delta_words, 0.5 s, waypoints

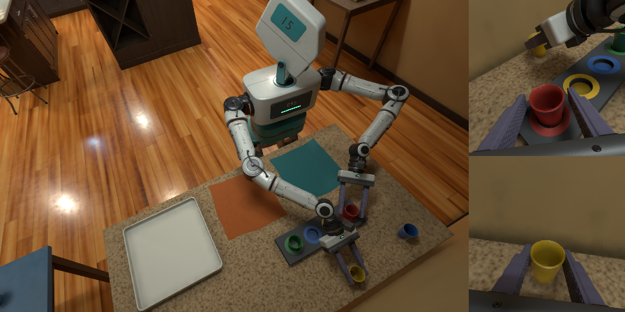R 355 947 129, 37 50 -78, -90 -1 -44, 51. L 396 938 357, -21 50 -84, -97 0 24, 68. Base. Camera 995, -7 81 58, 100 8 0

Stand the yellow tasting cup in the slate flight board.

R left 3 up 79 away 17 cw 1 close 4 L right 34 up 62 near 7 tipaway 2 ccw 1 tipright 1 open 12 B500500500
